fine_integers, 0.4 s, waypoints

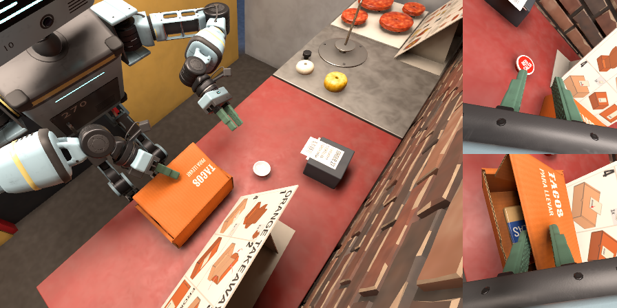R 574 1 939, 49 41 -76, 84 0 54, 28. L 602 243 948, 88 -7 -47, 20 -84 50, 36. Base. Camera 942 -113 1543, -39 38 -84, 75 66 -5
57388,88,93875,18829,21484,10322,2766,60216,24342,94787,23543,6302,13765,3613,0,0,0

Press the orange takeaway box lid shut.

55939,54,91481,17876,21087,10938,2603,64585,29857,94312,21201,8879,12113,3613,1,1,-1
